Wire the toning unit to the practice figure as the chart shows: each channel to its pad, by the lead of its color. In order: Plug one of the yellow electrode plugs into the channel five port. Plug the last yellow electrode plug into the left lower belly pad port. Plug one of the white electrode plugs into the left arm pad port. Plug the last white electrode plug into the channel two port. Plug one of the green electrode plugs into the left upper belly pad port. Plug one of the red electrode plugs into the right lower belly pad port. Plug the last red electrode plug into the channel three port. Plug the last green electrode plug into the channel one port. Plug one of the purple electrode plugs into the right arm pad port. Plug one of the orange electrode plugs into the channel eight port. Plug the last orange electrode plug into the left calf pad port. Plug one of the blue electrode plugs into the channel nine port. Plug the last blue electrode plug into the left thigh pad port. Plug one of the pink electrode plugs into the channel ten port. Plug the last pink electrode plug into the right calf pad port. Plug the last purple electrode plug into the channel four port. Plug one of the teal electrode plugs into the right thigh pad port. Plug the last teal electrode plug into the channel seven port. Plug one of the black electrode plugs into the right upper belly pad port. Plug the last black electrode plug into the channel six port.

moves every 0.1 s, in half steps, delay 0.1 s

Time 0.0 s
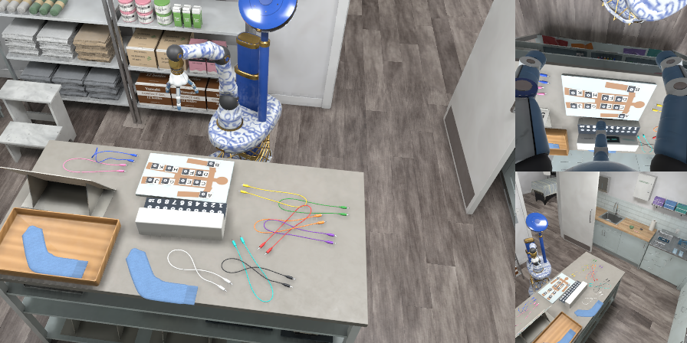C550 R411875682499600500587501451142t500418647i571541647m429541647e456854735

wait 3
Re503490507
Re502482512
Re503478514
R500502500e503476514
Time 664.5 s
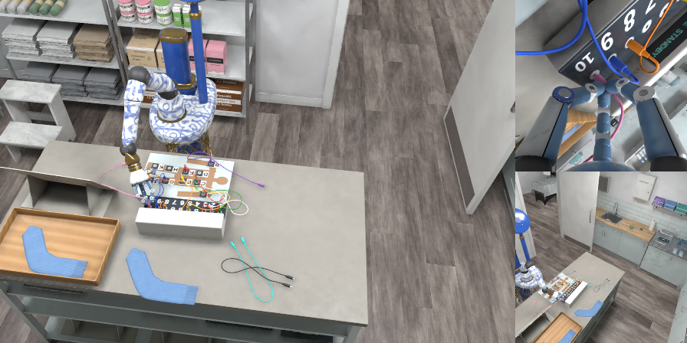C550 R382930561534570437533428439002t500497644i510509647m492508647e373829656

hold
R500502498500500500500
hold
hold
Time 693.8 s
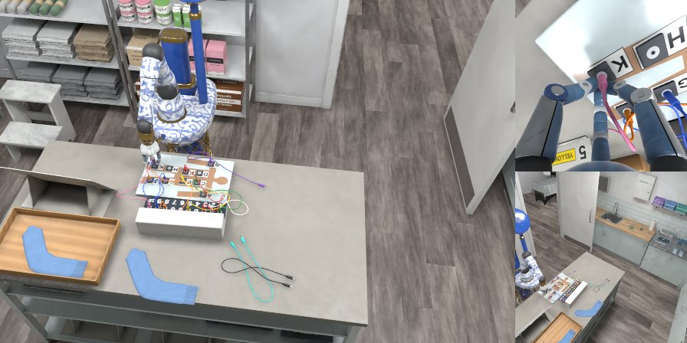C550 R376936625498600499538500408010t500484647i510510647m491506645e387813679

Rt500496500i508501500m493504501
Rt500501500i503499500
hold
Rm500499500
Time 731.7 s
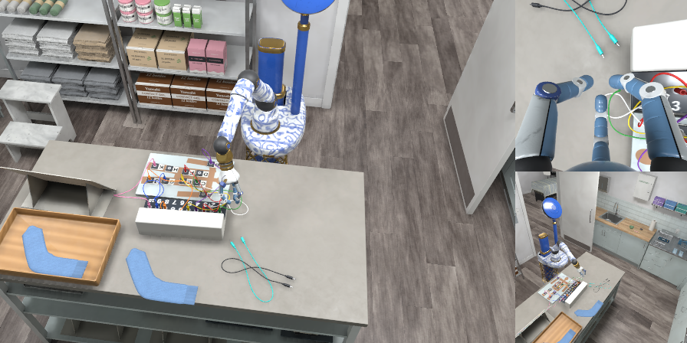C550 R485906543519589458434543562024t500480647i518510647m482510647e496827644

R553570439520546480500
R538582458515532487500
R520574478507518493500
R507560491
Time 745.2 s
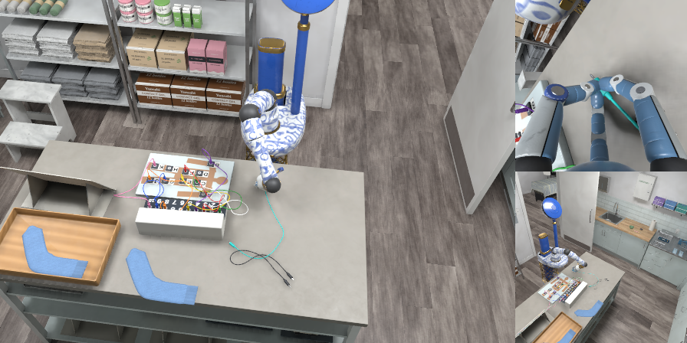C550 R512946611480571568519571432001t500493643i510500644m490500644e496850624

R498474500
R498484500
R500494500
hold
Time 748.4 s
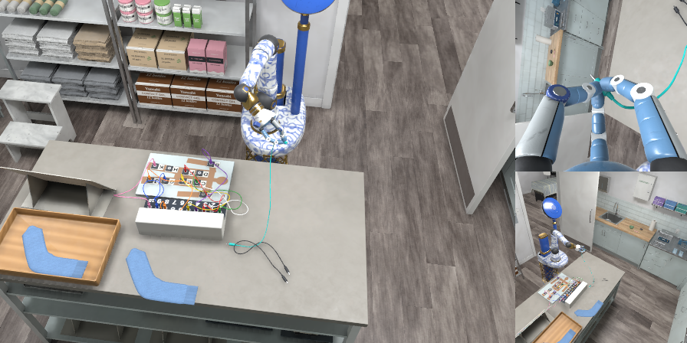C550 R533838578564548439465588532001t500494643i510501644m490500644e517807693

R510402459478518478500
R508402457476508478500
R506400461474502478500
R505398467474500478500
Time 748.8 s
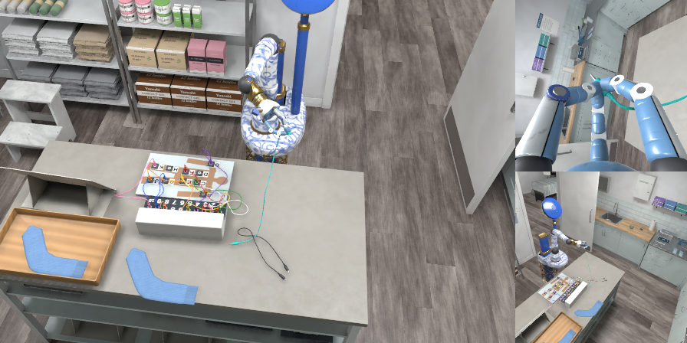C550 R535815569564526428483597519001t500494643i510501644m490500644e516807691

R505398471476500478500
R504396474476500480500
R504394478476500482500
R502394482480500482500
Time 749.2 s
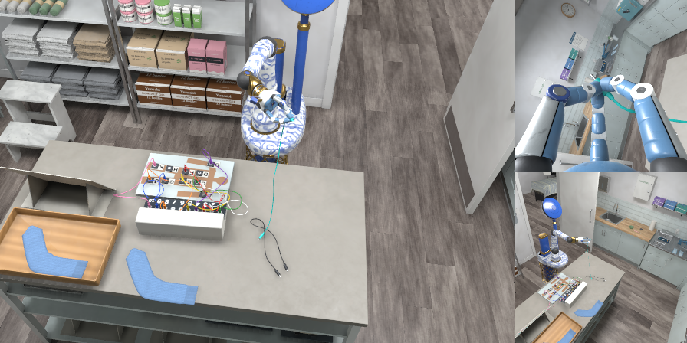C550 R536791563566504425498600503001t500494643i510501644m490500644e512807686

R501392486482500484500
R501392490485498487500
R501392492487498491500
R501400492489500493500
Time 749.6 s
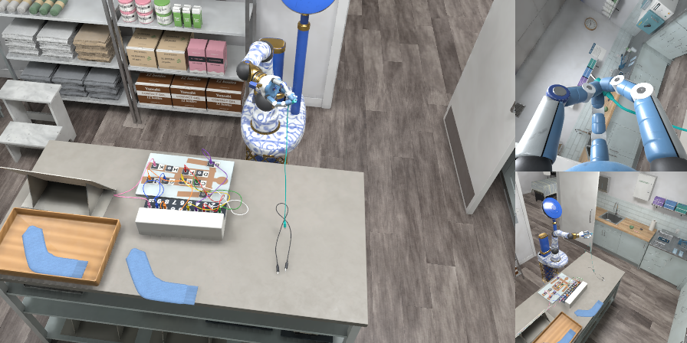C550 R536767561567490426507600493001t500494643i510501644m490500644e508809678

R501414494
R500450496
R500484496
hold
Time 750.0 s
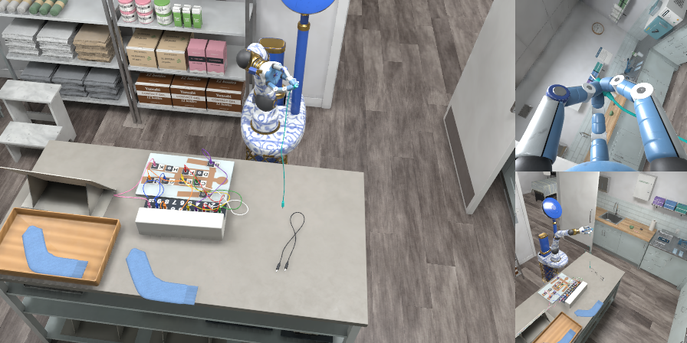C550 R536755560566487426509599491001t500494643i510501644m490500644e505811671

R500500500498500498500
hold
hold
hold
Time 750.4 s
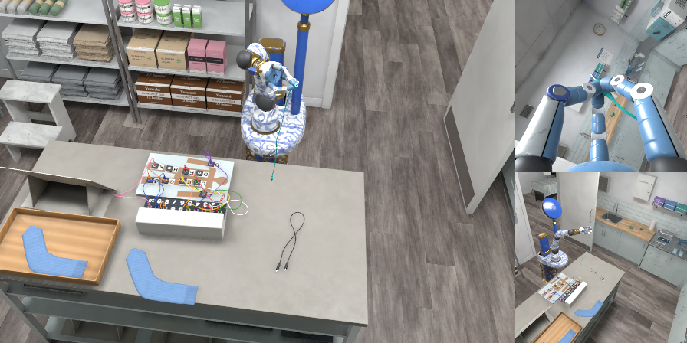C550 R536755560566486426510599490001t500494643i510501644m490500644e505811671

hold
hold
hold
hold
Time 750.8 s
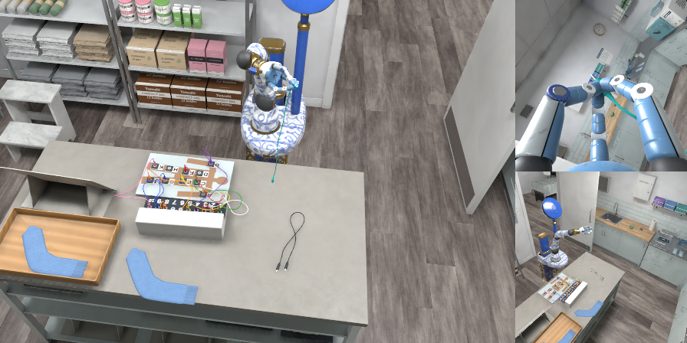C550 R536755560566486426510599490001t500494643i510501644m490500644e505811671

hold
hold
hold
hold
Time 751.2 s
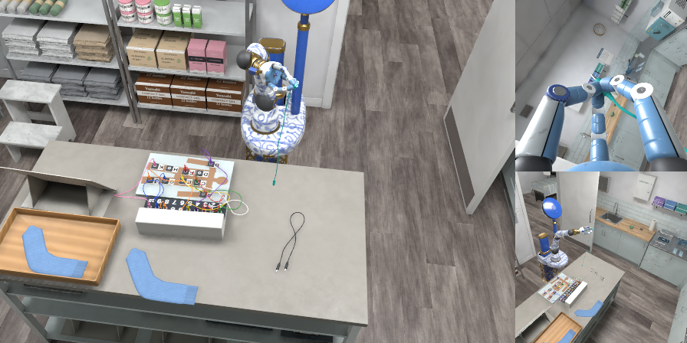C550 R536755560566486426510599490001t500494643i510501644m490500644e505811671

hold
hold
hold
hold
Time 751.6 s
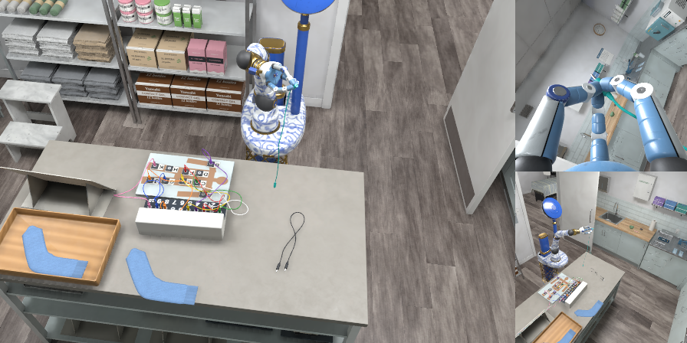C550 R536755560566486426510599490001t500494643i510501644m490500644e505811671

hold
hold
hold
hold
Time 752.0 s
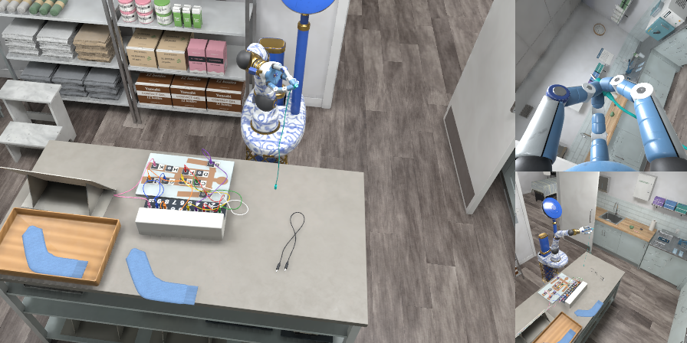C550 R536755560566486426510599490001t500494643i510501644m490500644e505811671

hold
hold
hold
hold
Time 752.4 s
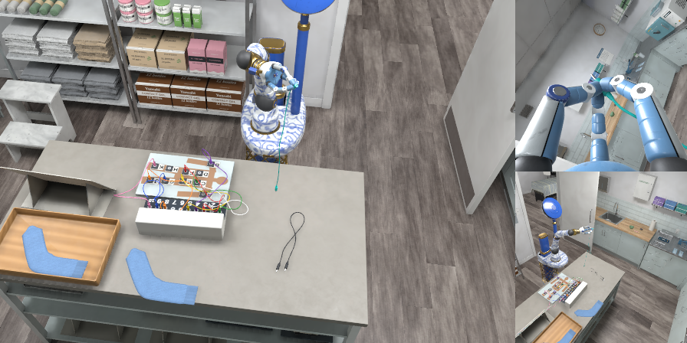C550 R536755560566486426510599490001t500494643i510501644m490500644e505811671

hold
hold
hold
hold
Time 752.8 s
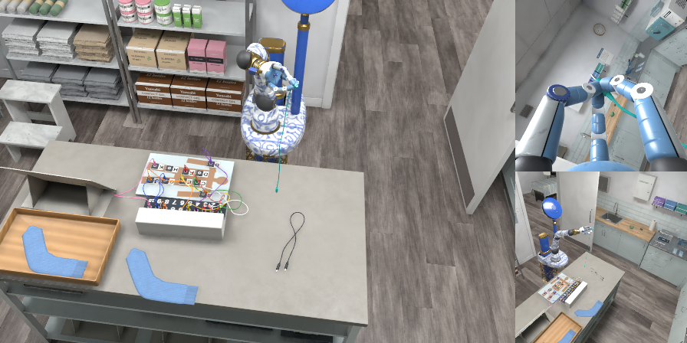C550 R536755560566486426510599490001t500494643i510501644m490500644e505811671

hold
hold
hold
hold
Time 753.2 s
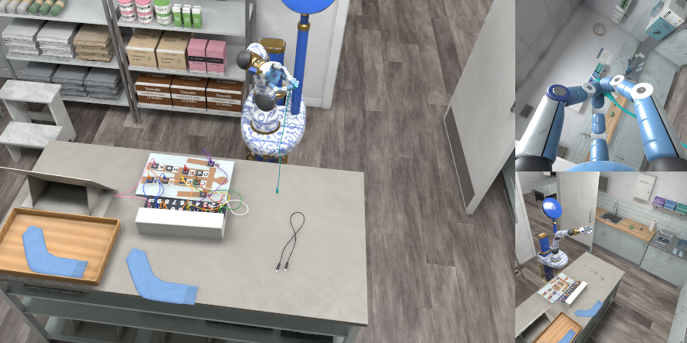C550 R536755560566486426510599490001t500494643i510501644m490500644e505811671

hold
hold
hold
hold
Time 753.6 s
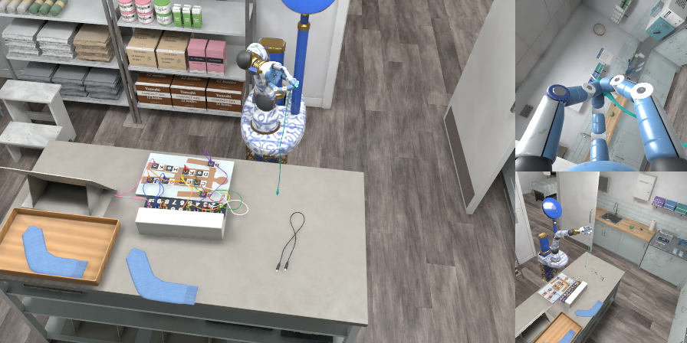C550 R536755560566486426510599490001t500494643i510501644m490500644e505811671

hold
hold
hold
hold
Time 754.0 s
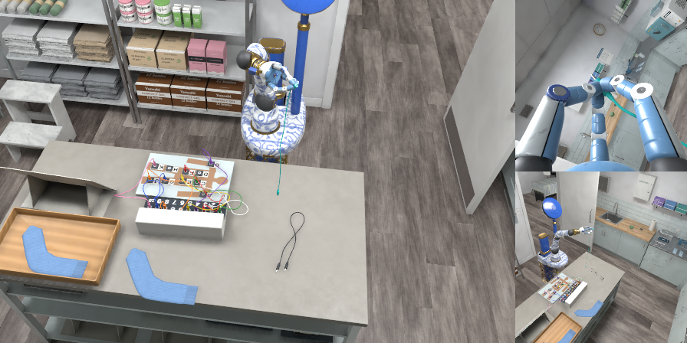C550 R536755560566486426510599490001t500494643i510501644m490500644e505811671

hold
hold
hold
hold
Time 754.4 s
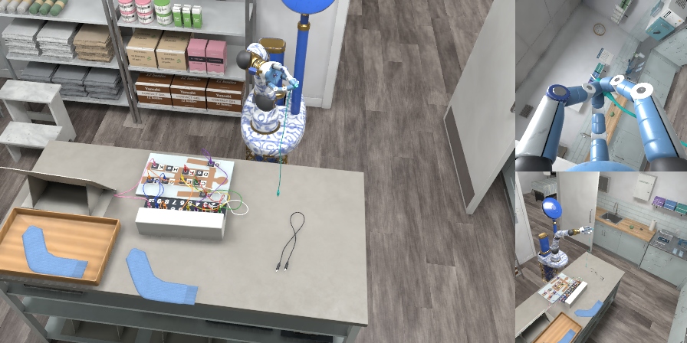C550 R536755560566486426510599490001t500494643i510501644m490500644e505811671

hold
hold
hold
hold
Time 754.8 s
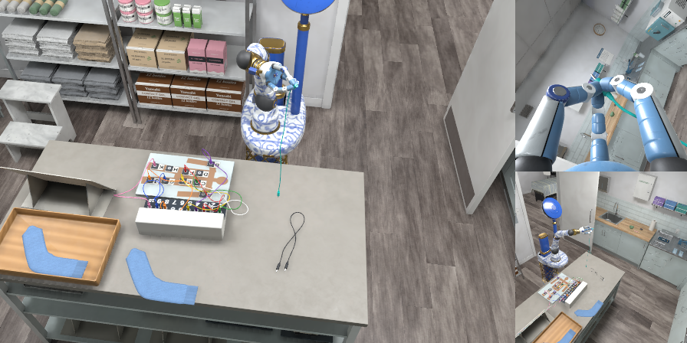C550 R536755560566486426510599490001t500494643i510501644m490500644e505811671

hold
hold
hold
hold
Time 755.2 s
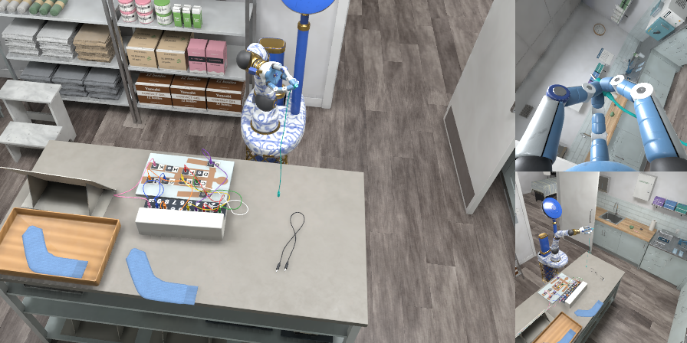C550 R536755560566486426510599490001t500494643i510501644m490500644e505811671

hold
hold
hold
hold
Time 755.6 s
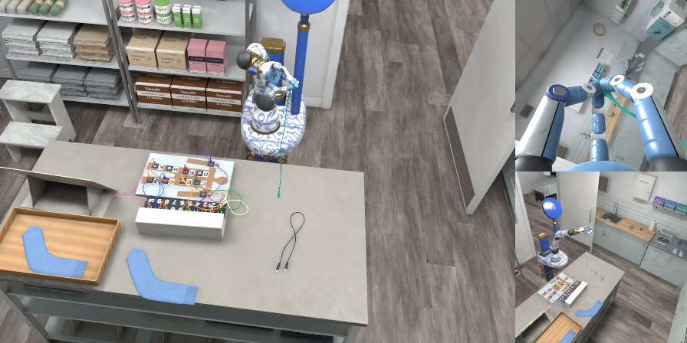C550 R536755560566486426510599490001t500494643i510501644m490500644e505811671

hold
hold
hold
hold
hold
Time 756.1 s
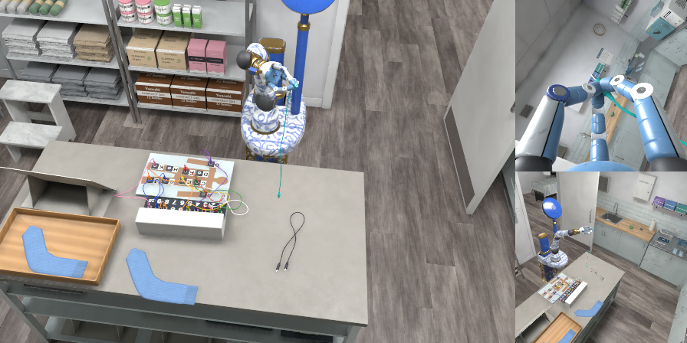C550 R536755560566486426510599490001t500494643i510501644m490500644e505811671

hold
hold
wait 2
R490504519500502502500
R477510538502506504500
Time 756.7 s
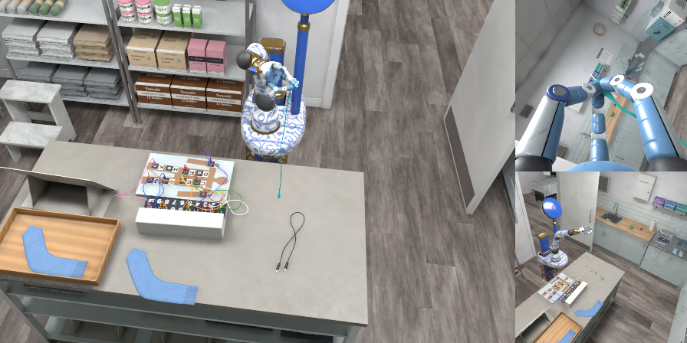C550 R535756561566486426509599490001t500494643i510501644m490500644e506810673

R474510549504510504500
R474512547504510504500
R474514545507512505500
R474512545509514507500
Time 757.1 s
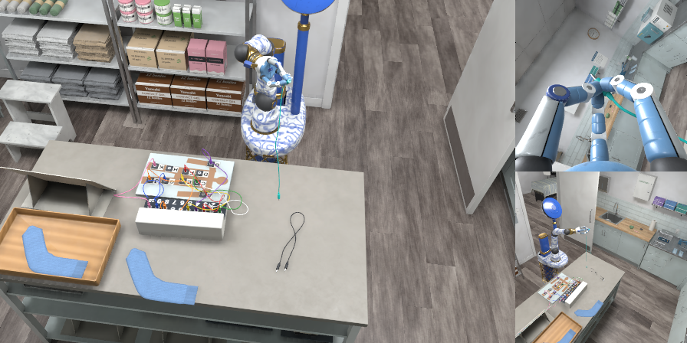C550 R529759571560491420505600492001t500494643i510501644m490500644e512807687

R476512544509516507500
R476512544509518505500
R476512544511518505500
R476512544511518507500
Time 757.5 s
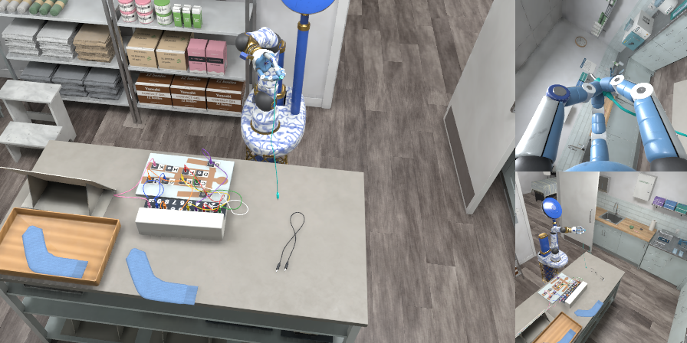C550 R523761581549498413501600498001t500494643i510501644m490500644e520807698

R476512544511516507500
R476512544509514505500
R474512545508514503500
R476512542508512503500
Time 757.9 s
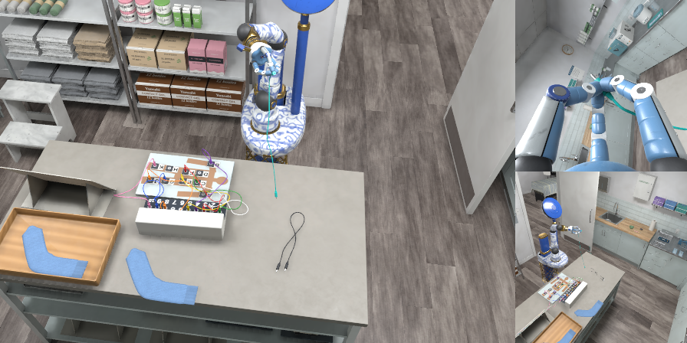C550 R517765591538505408498600505001t500494643i510501644m490500644e527808706

R474512543506508503500
R476516540504506504500
R484534526
R497556506502502500500e513510533
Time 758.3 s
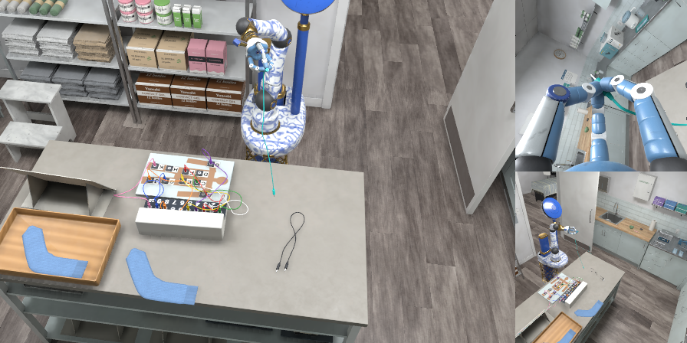C550 R512770600533508406496600507001t500494643i510501644m490500644e531810712

R500570498e504510542
R500578500e492510547
R500580500e488510543
R500572500
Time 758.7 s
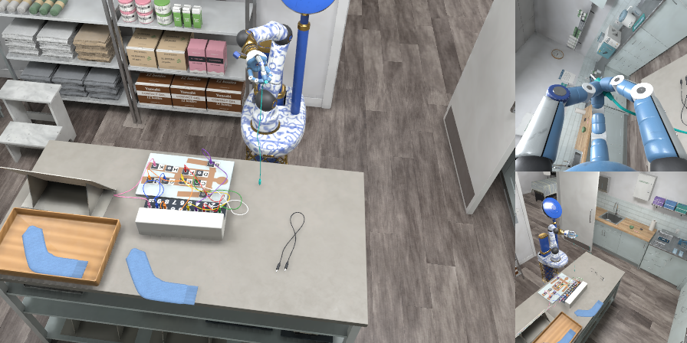C550 R512786599533508406497600507001t500494643i510501644m490500644e530812722

R500544500
R500514500
hold
hold
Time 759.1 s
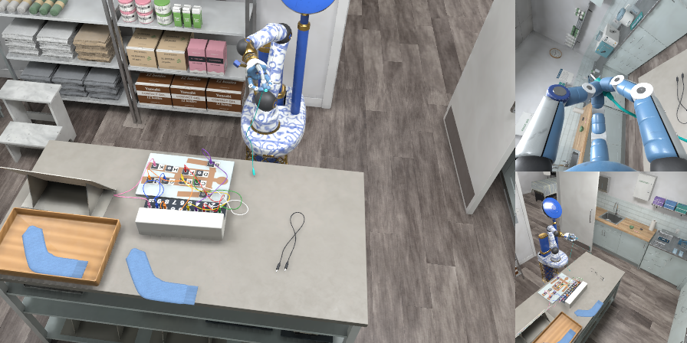C550 R512792599533508406497600508001t500494643i510501644m490500644e531813724

hold
hold
hold
R500500500
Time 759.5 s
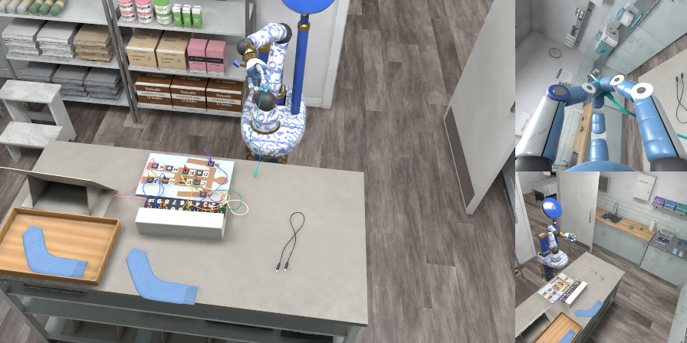C550 R512792599533509406497600508001t500494643i510501644m490500644e531813724

hold
hold
hold
hold
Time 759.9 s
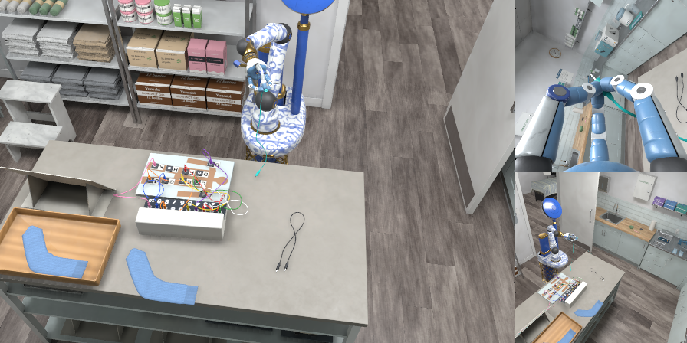C550 R512792599533509406497600508001t500494643i510501644m490500644e531813724

hold
hold
hold
hold
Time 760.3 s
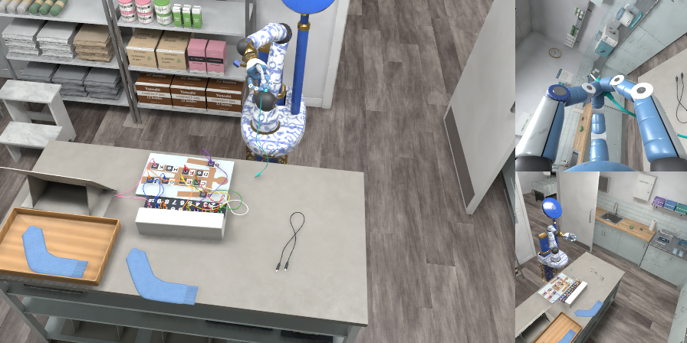C550 R512792599533509406497600508001t500494643i510501644m490500644e531813724

hold
hold
hold
hold
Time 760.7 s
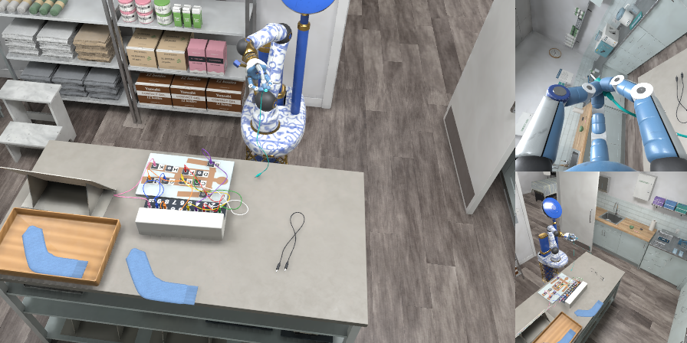C550 R512792599533509406497600508001t500494643i510501644m490500644e531813724

hold
hold
hold
hold
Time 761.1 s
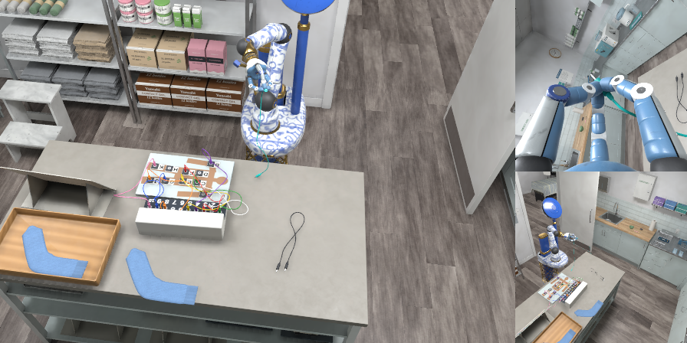C550 R512792599533509406497600508001t500494643i510501644m490500644e531813724

hold
R464504519
R427512539498500502500
R412532548499502508500
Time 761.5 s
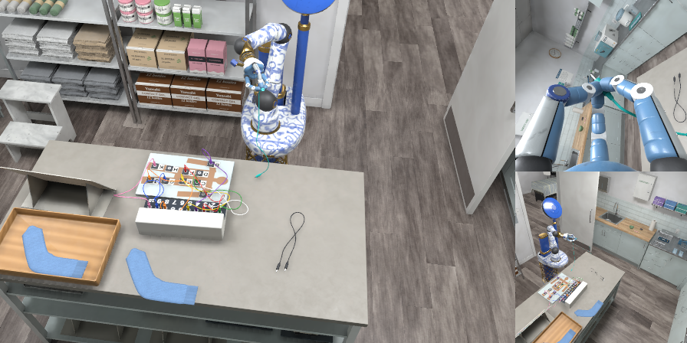C550 R504793604533508406496600507001t500494643i510501644m490500644e530813724

R414554550502504518500
R420570548503508532500
R426582543504510546500
R429586541507512554500
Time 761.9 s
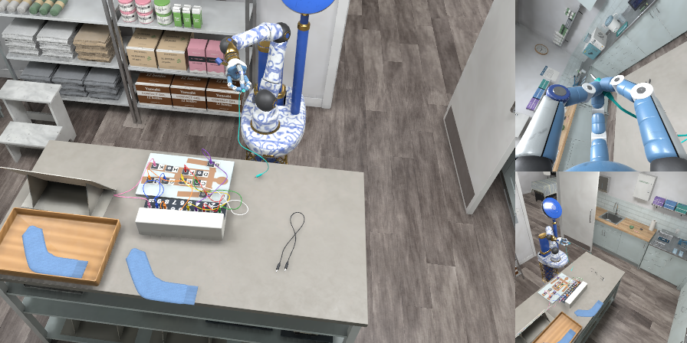C550 R486808614525516405474596509001t500494643i510501644m490500644e530814727

R431586538509512559500
R435582538514508561500
R437580536516508561500
R441576534518506561500e505506510
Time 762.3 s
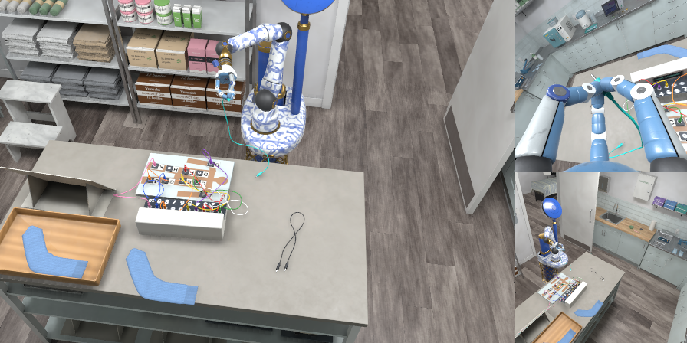C550 R471828623508531405435574519001t500494643i510501644m490500644e532815729

R445572533522504560500e501506510
R445570531523502558500
R445570531525500558500
R447570531527498556500
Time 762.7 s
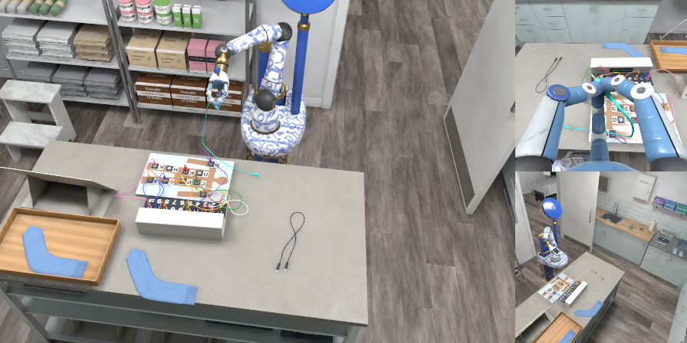C550 R457844630489545411410534528001t500494643i510501644m490500644e532816731

R447568531529496556500
R447570531533496555500
R446570529535494553500
R444570527537492551500
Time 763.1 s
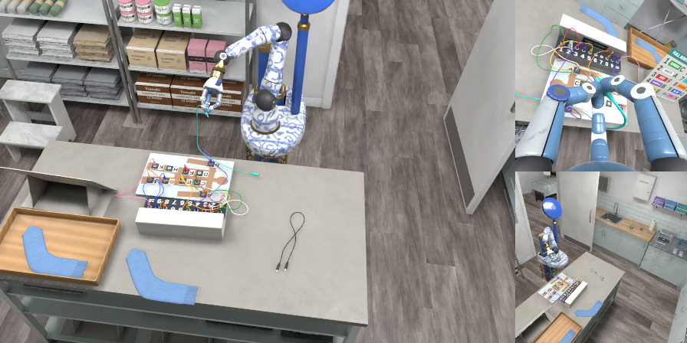C550 R445860638472557422404488526001t500494643i509501644m490500644e530815730

R440572522539492549500
R437574512540492546500
R434576500542490544500
R428576483546488542500
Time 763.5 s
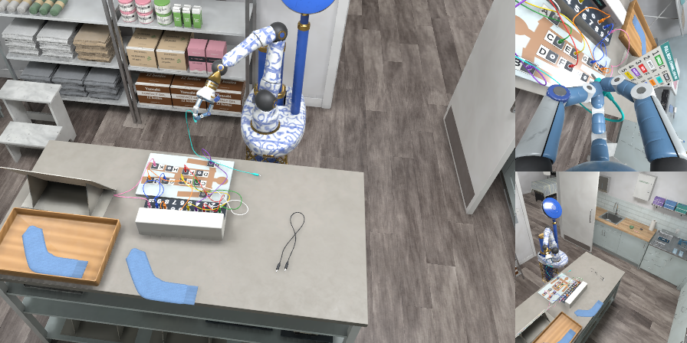C550 R431877641456565438414449508001t500494642i509501644m490500644e523811722

R425574469548488540500
R428572458543488536500
R432568456539490531500
R445554465532492523500
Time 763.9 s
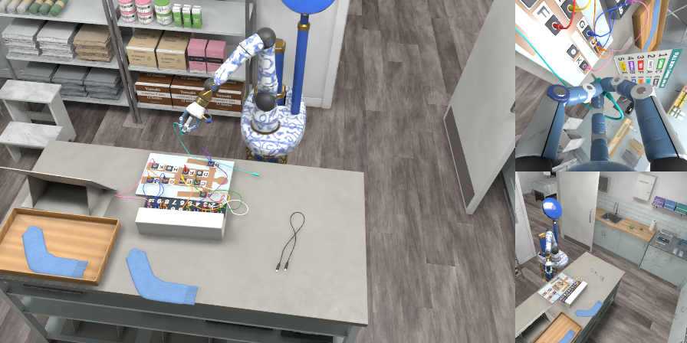C550 R414893634443570456431431480001t500494642i509501644m490500644e509807698

R462536475519496514500e483506405
R472528484511498509500
R474528484511496509500
R476528484513496507500
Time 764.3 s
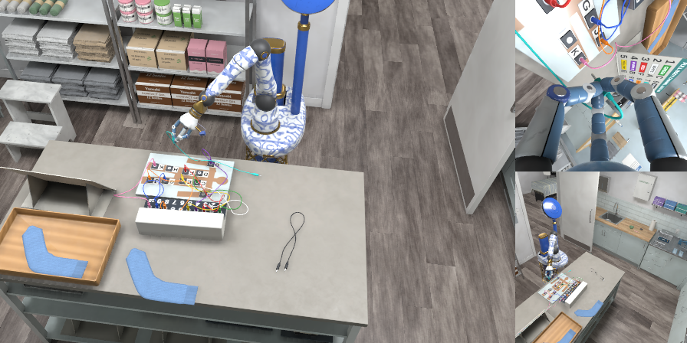C550 R407900629439570463437429468001t500494642i509501644m490500644e504809681

R479528486513496507500e480512454
R478540484509498505500
R474556482
R470562483500500504500
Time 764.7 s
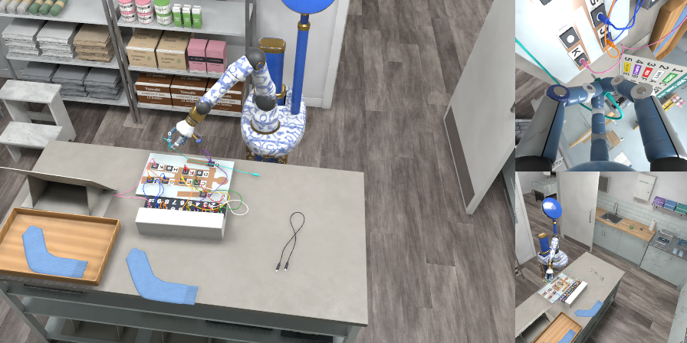C550 R402911626438571466440430463001t500494642i509501644m490500644e500814665

R475566486
R485572491
R494566497e485556427
R498550500e487542451
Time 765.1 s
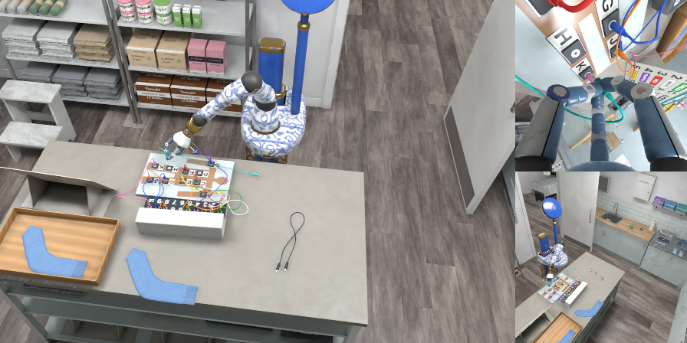C550 R398926624437570466441429463001t500494642i509501644m490500644e497827644

R500532502e493528470
R502514500
R502502500
hold
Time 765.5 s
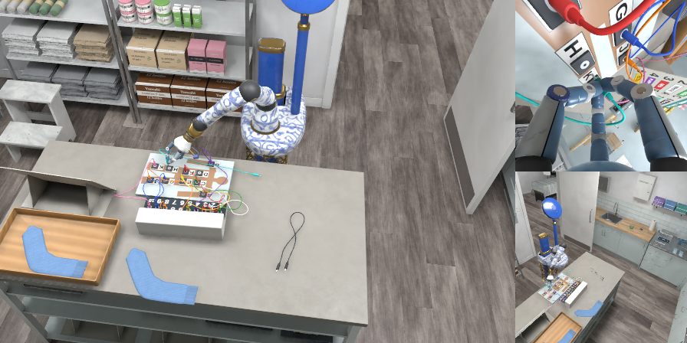C550 R398930624437570466441428463001t500494642i509501644m490500644e496830640

hold
hold
R498500500504480498500
R496502500505458493500
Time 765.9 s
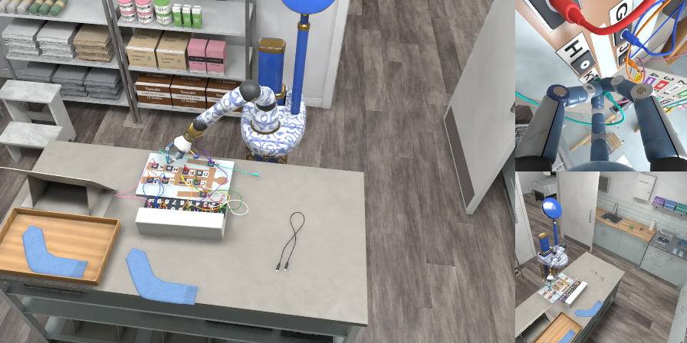C550 R398930624438570465441429461001t500494642i509501644m490500644e496830640

R494502505505452493500
R494500505506452495500
R496502502504450496500
R496502502500450496500
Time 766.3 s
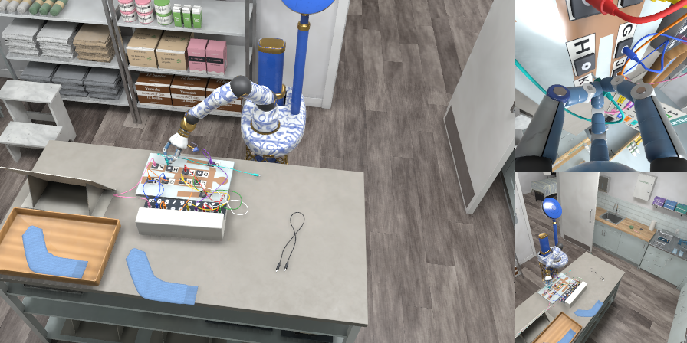C550 R398931624459574448460433437001t500495642i509501644m490500644e483830646

R494502505498450498500
R494502505498450500500
R496502502494450501500
R496502502492454503500
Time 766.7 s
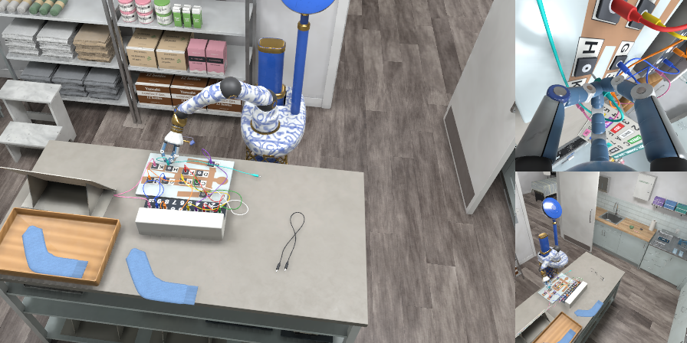C550 R397931624481573435486432428001t500495642i509501644m490500644e471836649

R496502504494472503500
R498500502
hold
hold
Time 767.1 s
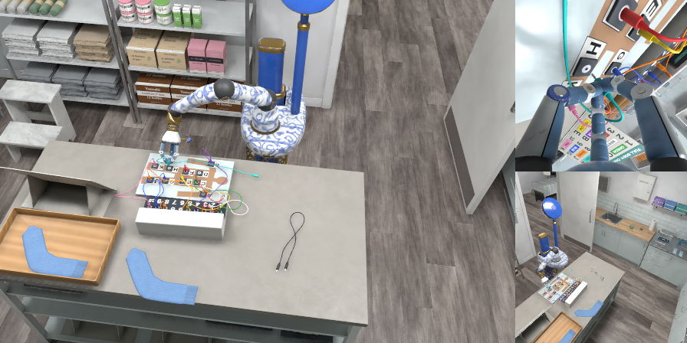C550 R397931624489572431495430428001t500495642i509501644m490500644e467838651

hold
R500504500
R498508500500498500500
R498508502502498500500
R498506502
